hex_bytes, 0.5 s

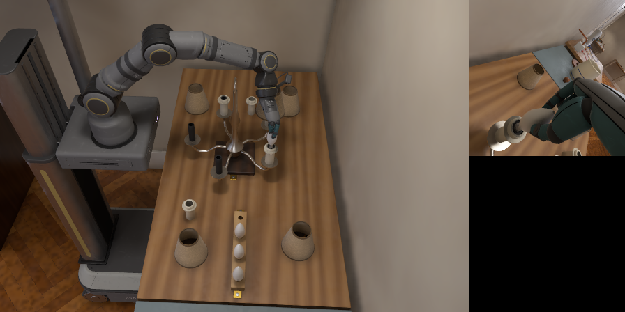R 123 922 899, 2 100 0, 14 -1 -99, 13, tips 12 22 105, 13 57 105, 6 38 52. Base. Camera 1165, 0 76 65, 100 -1 0

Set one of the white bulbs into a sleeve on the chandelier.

7FE7FF83C800800800FFF800800800800800800800800800800800800
